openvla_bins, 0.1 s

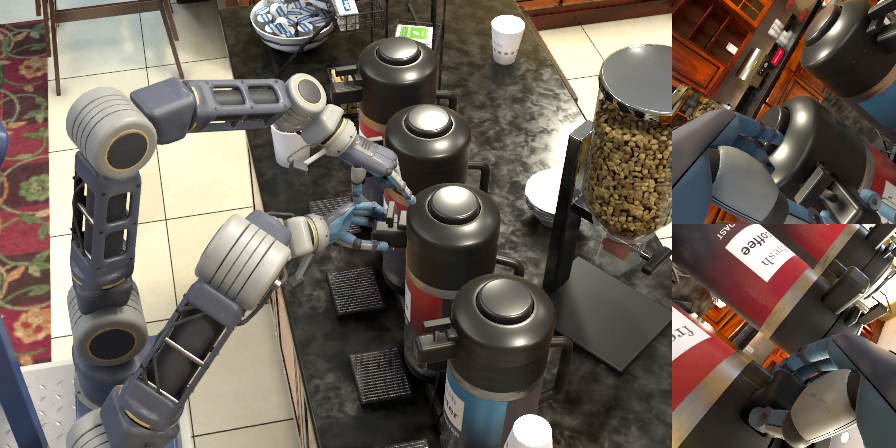R 81 21 1795, 96 29 5, 17 -69 70, 28, tips 14 20 104, 18 60 105, 3 61 105, -10 61 102. L 79 -41 1720, 25 74 63, -92 -1 38, 55, tips 12 7 104, 12 -85 105, 5 -36 63, -8 -34 56. Camera 1614, -2 -72 -70

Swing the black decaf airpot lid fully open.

128 128 128 128 128 128 42 128 128 128 128 128 128 128 128 128 128 128 128 129 128 128 131 137 134 113 128 127 129 128 132 129 128 128 128 128 128 128
